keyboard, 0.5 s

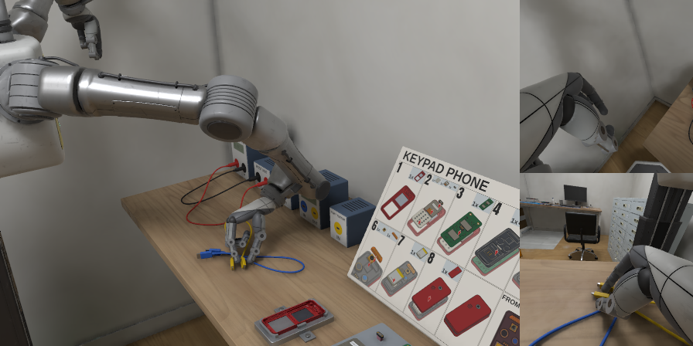R -88 651 1086, -11 84 -53, -97 -19 -11, 4, tips 16 36 134, 17 65 135, 7 47 81, -11 43 71. L -456 238 1481, 8 100 -3, 12 -4 -99, 10, tips 17 -32 122, 18 -69 123, 7 -47 80, -11 -43 71. Base. Camera 670, -3 38 92, 100 8 0

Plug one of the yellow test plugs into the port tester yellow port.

R> a1 f2 x4 thumb 1 6 0 index 1 -5 0 L> x1
